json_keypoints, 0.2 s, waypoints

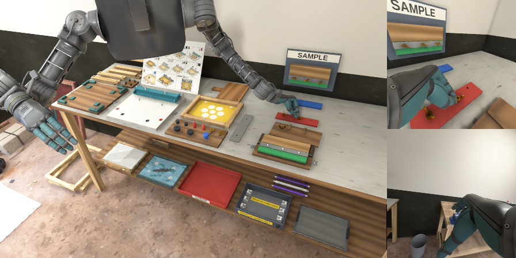R 630 -201 429, 9 51 -86, 84 43 34, 96, tips 15 -12 123, 21 106 124, 4 106 125, -13 107 122. L 166 665 29, 49 38 -78, 59 -81 -2, 0, tips 15 -38 124, 17 -50 125, 6 -44 72, -10 -40 64. Base. Camera 1230 104 869, -79 3 -62, 11 99 -9
{"right": {"points": [619.8, -262.1, 531.4, 581.6, -225.9, 408.9, 678.5, -175.9, 448.5], "thumb": [14.9, -12.0, 123.1], "index": [21.1, 105.6, 124.2], "middle": [3.9, 106.3, 125.3], "ring": [-12.6, 106.7, 121.6]}, "left": {"points": [107.3, 618.9, 122.6, 172.1, 656.6, 28.3, 160.3, 672.8, 28.8], "thumb": [14.9, -37.7, 123.9], "index": [17.1, -49.8, 124.9], "middle": [6.3, -43.6, 71.9], "ring": [-9.8, -40.2, 63.8]}, "base": [0.0, 0.0, 0.000]}

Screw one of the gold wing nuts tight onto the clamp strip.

{"right": {"points": [619.8, -262.1, 531.5, 581.7, -225.9, 409.0, 678.5, -175.8, 448.6]}, "left": {"points": [107.5, 619.0, 122.7, 172.4, 656.5, 28.4, 160.3, 673.1, 28.9], "thumb": [17.1, -59.0, 115.4], "index": [20.6, -29.1, 114.4], "middle": [6.3, -43.6, 68.9], "ring": [-9.8, -40.2, 60.8]}, "base": [0.0, -0.1, 0.000]}
